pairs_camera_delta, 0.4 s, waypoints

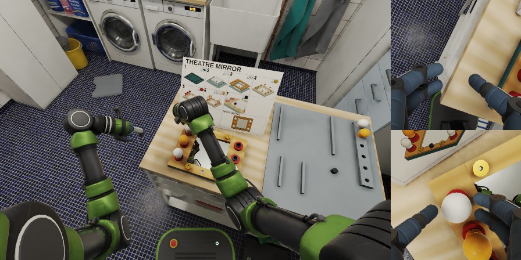R -31 -18 853, 13 40 91, 76 54 -35, 45, tips 0 -32 145, 12 30 147, -12 31 147. L -249 24 792, 19 27 94, 98 -16 -15, 32, tips 0 25 146, 12 -24 147, -12 -24 146. Base. Head 0 57. Camera 792, 0 -54 -84

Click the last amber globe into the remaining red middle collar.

R: position x=+2 y=-5 z=-8 rotation rx=-0.2 ry=+0.2 rz=-0.1 grip=+5 thumb thumb_x=+0 thumb_y=-3 thumb_z=+1 index index_x=+0 index_y=+2 index_z=+0 middle middle_x=+0 middle_y=+2 middle_z=+0 | L: position x=+0 y=+0 z=+0 rotation rx=+0.0 ry=-0.5 rz=+0.0 grip=-1 thumb thumb_x=+0 thumb_y=+0 thumb_z=+0 index index_x=+0 index_y=+0 index_z=+0 middle middle_x=+0 middle_y=+0 middle_z=+0 | base forward=+0 left=+0 turn_left=+0.0
